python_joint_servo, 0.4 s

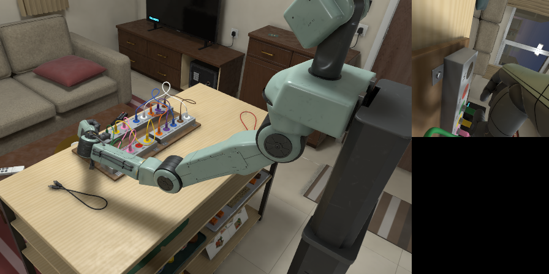R joints -11 43 50 -67 -56 0, 868 -55 84, 15 -91 -39, 99 15 3, 10, tips 22 36 128, 23 77 130, 8 52 90, -14 48 80. Torso joints 567. Base. Camera -118 680 931, 43 -69 -58, -81 -58 9
arm.servo_j([-0.199, 0.743, 0.879, -1.173, -0.976, -0.001])
arm.gripper.move(0.010)
arm.move_thumb(0.022, 0.036, 0.128)
arm.move_index(0.023, 0.077, 0.130)
arm.move_middle(0.008, 0.052, 0.090)
arm.move_ring(-0.014, 0.048, 0.080)
torso.move(0.567)
base.move(0.000, 0.000, 0.000)

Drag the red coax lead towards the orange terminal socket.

arm.servo_j([-0.282, 0.755, 0.963, -1.146, -1.101, -0.044])
arm.move_thumb(0.022, 0.035, 0.128)
